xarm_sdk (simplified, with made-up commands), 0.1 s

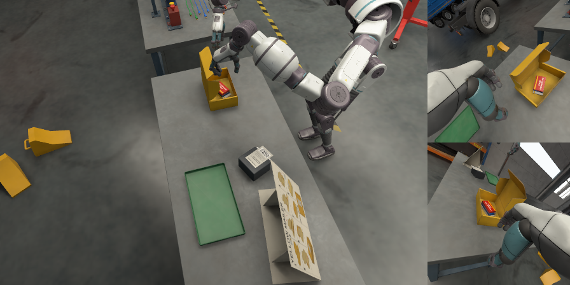R 696 -304 954, 4 12 -99, 50 86 12, 85, tips 21 5 153, 30 110 155, 6 111 155. L 765 182 1153, -15 -1 -99, -93 35 14, 61, tips 21 -16 153, 34 -97 154, 9 -98 154. Base. Camera 1013 1292 2149, -7 -58 -81, -97 23 -8
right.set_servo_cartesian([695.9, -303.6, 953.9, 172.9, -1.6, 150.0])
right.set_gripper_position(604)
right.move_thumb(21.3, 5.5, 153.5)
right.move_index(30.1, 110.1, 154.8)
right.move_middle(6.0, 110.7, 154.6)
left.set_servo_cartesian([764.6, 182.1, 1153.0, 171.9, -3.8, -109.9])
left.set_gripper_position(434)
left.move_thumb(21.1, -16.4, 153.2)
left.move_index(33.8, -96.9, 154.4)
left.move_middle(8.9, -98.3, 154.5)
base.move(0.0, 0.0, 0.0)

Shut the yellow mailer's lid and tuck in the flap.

right.set_servo_cartesian([718.0, -294.1, 951.9, 173.6, -1.9, 155.0])
right.set_gripper_position(603)
right.move_thumb(21.4, 5.5, 153.5)
right.move_index(30.1, 110.3, 154.8)
right.move_middle(6.0, 110.4, 154.7)
left.set_servo_cartesian([793.3, 120.1, 1151.2, 167.8, -2.7, -105.2])
left.set_gripper_position(377)
left.move_thumb(21.1, -19.4, 153.2)
left.move_index(33.8, -91.9, 154.4)
left.move_middle(8.9, -93.3, 154.5)
